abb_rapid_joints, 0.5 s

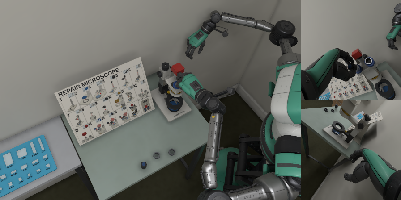R joints 97 87 -82 92 117 -68 -50, 501 -422 132, 0 0 -100, 64 77 0, 46, tips 15 16 125, 24 77 126, 6 77 125, -10 40 66, -21 39 59. L joints 103 38 -74 121 44 -54 57, 516 -75 306, 44 -37 -82, -62 53 -58, 20, tips 15 -29 124, 23 -64 125, 6 -64 125, -10 -43 56, -22 -41 51. Torso joints 178. Base. Camera 479 617 1229, 13 -52 -84, -96 -27 2
T_ROB_R: MoveAbsJ [97.1,86.5,-81.9,91.5,117.5,-67.6,-49.9], vmax, fine, tool0;
T_ROB_R: g_MoveTo 45.7;
T_ROB_R: Set_thumb [15.3,16.4,124.5];
T_ROB_R: Set_index [23.9,77.2,125.5];
T_ROB_R: Set_middle [6.1,77.0,125.3];
T_ROB_R: Set_ring [-9.8,39.7,66.3];
T_ROB_R: Set_little [-21.1,38.9,59.5];
T_ROB_L: MoveAbsJ [103.4,37.9,-74.0,121.5,44.3,-54.0,57.0], vmax, fine, tool0;
T_ROB_L: g_MoveTo 20.4;
T_ROB_L: Set_thumb [15.3,-28.9,123.8];
T_ROB_L: Set_index [23.4,-64.2,125.0];
T_ROB_L: Set_middle [5.9,-64.3,124.9];
T_ROB_L: Set_ring [-10.0,-43.0,55.9];
T_ROB_L: Set_little [-21.8,-41.5,51.0];
Set_torso [177.6];
Set_base [0.0,0.0,0.0];

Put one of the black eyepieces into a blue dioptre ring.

T_ROB_R: g_MoveTo 45.6;
T_ROB_R: Set_thumb [15.3,16.3,124.5];
T_ROB_R: Set_ring [-9.8,39.8,66.3];
T_ROB_R: Set_little [-20.9,38.8,59.5];
T_ROB_L: MoveAbsJ [103.4,37.8,-74.0,121.1,44.5,-53.8,56.7], vmax, fine, tool0;
T_ROB_L: g_MoveTo 5.8;
T_ROB_L: Set_thumb [16.5,-46.9,118.8];
T_ROB_L: Set_index [22.4,-55.9,122.6];
T_ROB_L: Set_middle [5.7,-55.8,121.4];
T_ROB_L: Set_ring [-10.3,-42.4,56.2];
T_ROB_L: Set_little [-21.4,-41.5,51.0];
Set_base [0.1,-0.1,0.0];
